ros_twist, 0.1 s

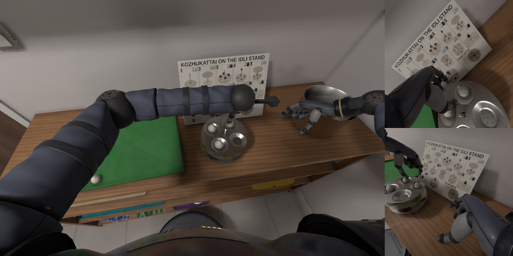R 463 -420 152, -19 46 -87, 92 39 0, 52, tips 15 1 124, 15 92 126, 6 44 74, -9 40 66, -21 39 60. L 506 -170 166, 1 0 -100, -100 9 -1, 28, tips 15 -17 124, 15 -76 125, 7 -44 69, -10 -40 60, -22 -40 54. Base. Head -3 55. Camera 122 -6 641, 57 -3 -82, -6 -100 0

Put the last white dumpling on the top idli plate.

right_twist: {linear: {x: 0.000, y: 0.000, z: 0.000}, angular: {x: 0.00, y: 0.00, z: 0.00}}
right_gripper: {position: 0.052}
right_thumb: {thumb_x: 0.000, thumb_y: 0.000, thumb_z: 0.000}
right_index: {index_x: 0.000, index_y: 0.000, index_z: 0.000}
right_middle: {middle_x: 0.000, middle_y: 0.000, middle_z: 0.000}
right_ring: {ring_x: 0.000, ring_y: 0.000, ring_z: 0.000}
right_little: {little_x: 0.000, little_y: 0.000, little_z: 0.000}
left_twist: {linear: {x: 0.028, y: 0.184, z: 0.110}, angular: {x: 0.01, y: -0.01, z: -0.26}}
left_gripper: {position: 0.031}
left_thumb: {thumb_x: 0.000, thumb_y: 0.000, thumb_z: 0.000}
left_index: {index_x: 0.000, index_y: 0.000, index_z: 0.000}
left_middle: {middle_x: 0.000, middle_y: -0.003, middle_z: 0.009}
left_ring: {ring_x: 0.000, ring_y: 0.000, ring_z: 0.000}
left_little: {little_x: -0.001, little_y: -0.001, little_z: 0.013}
cmd_vel: {linear: {x: 0.000, y: 0.000}, angular: {z: 0.00}}
head: {pan: 0.00, tilt: 0.00}
